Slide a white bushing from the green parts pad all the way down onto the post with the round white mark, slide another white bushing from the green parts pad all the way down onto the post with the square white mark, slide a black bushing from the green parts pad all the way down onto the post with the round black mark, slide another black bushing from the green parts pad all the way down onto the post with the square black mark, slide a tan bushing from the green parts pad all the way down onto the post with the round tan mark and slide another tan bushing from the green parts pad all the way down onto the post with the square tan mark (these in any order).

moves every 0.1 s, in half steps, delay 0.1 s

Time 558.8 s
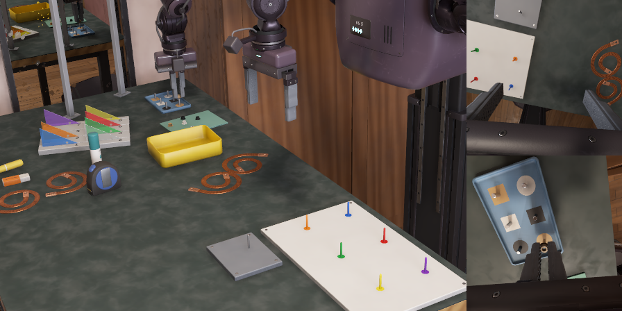C525 R451694763500600499596500527009e505572743 L511642601500600500442500582110e575531574

R503508499
R503508499
R503510499
R503510499
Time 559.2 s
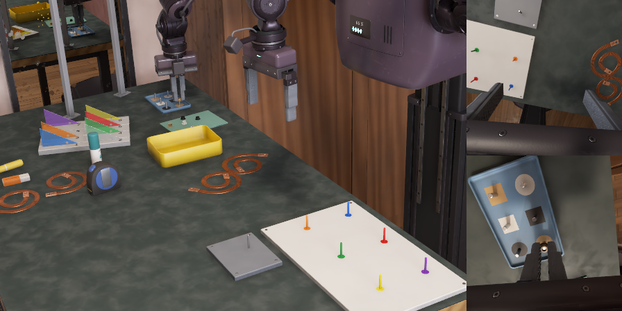C525 R451697763500600500596500527009e505573743 L511642601500600500442500582110e575531574

R503510499
R503508499
R503508499
hold
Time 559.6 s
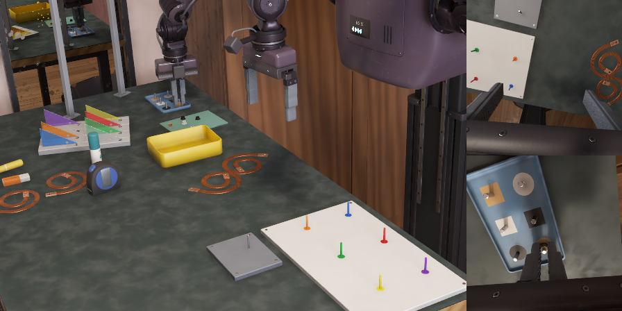C525 R451699763500600499596500527009e504575744 L511642601500600500442500582110e575531574

R503500499
hold
hold
R504498500500500500510
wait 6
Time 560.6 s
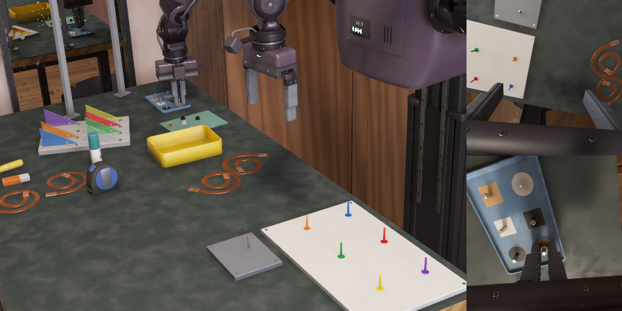C525 R451700763500600500596500527009e504576744 L511642601500600500442500582110e575531574

hold
hold
hold
R503474499
R504448493
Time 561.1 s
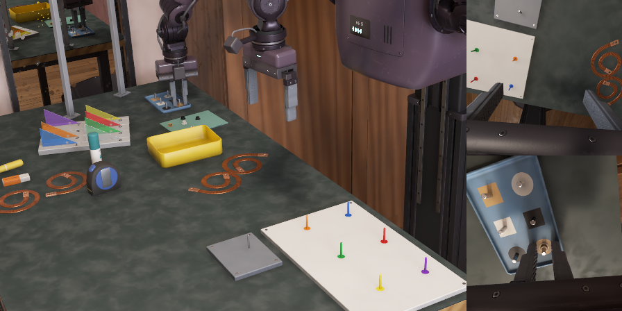C525 R451699763500600499596500527019e504576744 L511642601500600500442500582110e575531574

R512436463502498501500
R522442430
R527460408500498500500
R530480398498498499500
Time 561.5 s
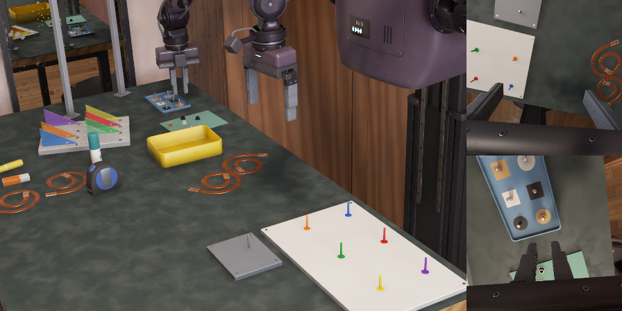C525 R454687753499600501596501528019e508565742 L512642601500600500442500582110e575531574

R531494392498496499500e504486493
R531502392e497498496
R530514397500498500500e488512501
R525524407
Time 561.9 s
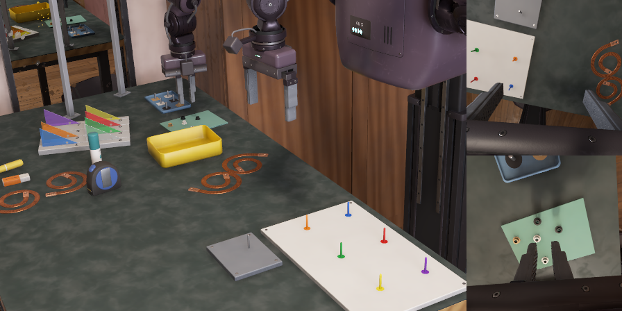C525 R460687729500600500596500530019e511560741 L511642601500600500442500582110e575531574

R518534442
R508538475
R504526493
hold
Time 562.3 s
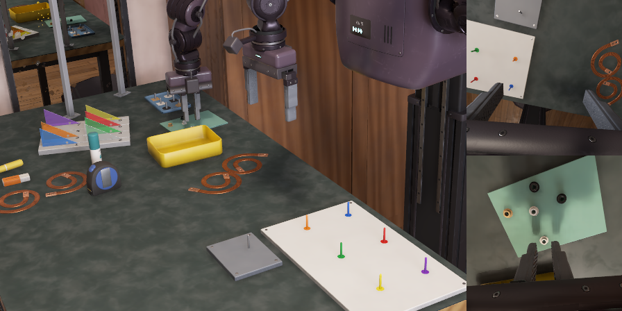C525 R463694719500600500595500530019e507566742 L511642601500600500442500582110e575531574

R503498499500498500500
hold
hold
R502508501
